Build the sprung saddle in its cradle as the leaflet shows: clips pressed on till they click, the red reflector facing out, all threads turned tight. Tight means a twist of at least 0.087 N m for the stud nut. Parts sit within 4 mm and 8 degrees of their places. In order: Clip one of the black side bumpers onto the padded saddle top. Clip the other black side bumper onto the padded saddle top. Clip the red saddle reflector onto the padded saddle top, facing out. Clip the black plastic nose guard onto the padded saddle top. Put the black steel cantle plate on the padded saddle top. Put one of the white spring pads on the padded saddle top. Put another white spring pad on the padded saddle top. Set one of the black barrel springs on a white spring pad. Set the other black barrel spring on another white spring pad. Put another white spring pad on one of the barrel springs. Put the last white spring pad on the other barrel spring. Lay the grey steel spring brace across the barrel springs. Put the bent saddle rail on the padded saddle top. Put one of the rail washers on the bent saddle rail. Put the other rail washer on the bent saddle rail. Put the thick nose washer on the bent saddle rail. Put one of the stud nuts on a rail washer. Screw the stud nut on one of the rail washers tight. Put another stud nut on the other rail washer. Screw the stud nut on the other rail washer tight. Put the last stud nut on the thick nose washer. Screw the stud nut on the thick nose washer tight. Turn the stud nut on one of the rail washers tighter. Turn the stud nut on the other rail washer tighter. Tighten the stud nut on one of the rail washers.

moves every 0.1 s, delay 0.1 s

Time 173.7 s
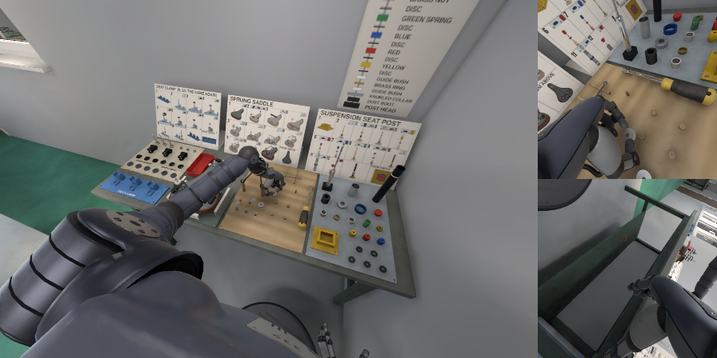C549 R559687247552530580415522547096t515488623i521606624m504606625r487607622l472604602e534609147 L505650364500596470421482442009t518471607i518438608m506456565r490458558l478459552e424612313 E532549

L460466497505500500500
L456471496505500500500
L453476496506500500500
L451480495506500501500
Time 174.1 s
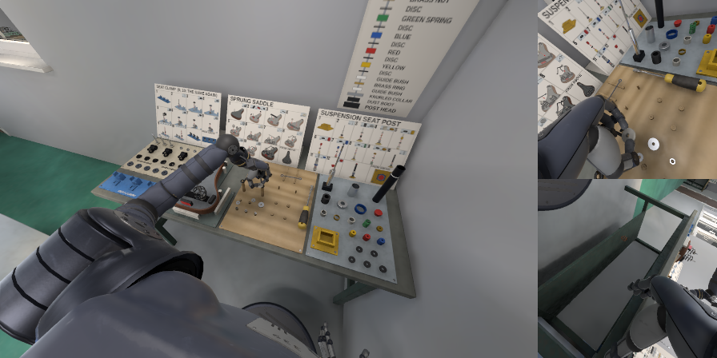C549 R559687247552530580415522548096t515488623i521606624m504606625r487607622l472604602e534609147 L490637363500597478421487440009t518471607i518438608m506455563r490458556l478458551e411606310 E532549

L450484495506500501500e462480473
L450487495506500500500e469487468
L449489496506500500500e476494464
L448491496506500501500
